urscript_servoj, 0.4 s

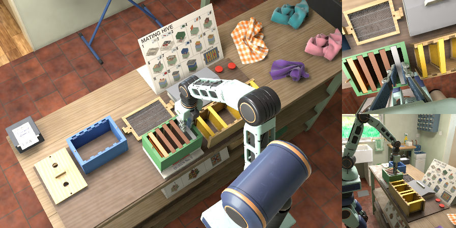R joints 17 17 18 118 -7 47 4, 437 -8 1017, -1 1 -100, 1 -100 -1, 17. Torso joints 405. Base. Camera -152 502 2403, 42 -30 -86, -56 -83 2
servoj([0.3040, 0.2972, 0.3186, 2.0556, -0.1157, 0.8125, 0.0744])
rq_move(224)
set_torso([0.405])
set_base([0.000, 0.000, 0.0000])

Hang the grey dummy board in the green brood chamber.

servoj([0.3016, 0.2972, 0.3189, 2.0554, -0.1152, 0.8129, 0.0761])
rq_move(196)
set_base([0.000, 0.000, -0.0001])
